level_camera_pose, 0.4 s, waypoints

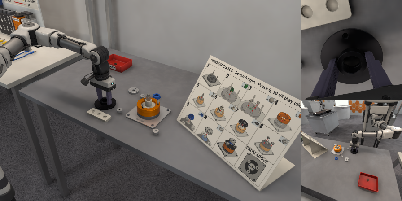R -208 671 979, 0 100 1, -83 0 56, 43. Base. Camera 693, 0 57 82, 100 0 0
R448668495500600501417500556043 B500500500

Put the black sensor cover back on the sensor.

R472643486500600501417500556033
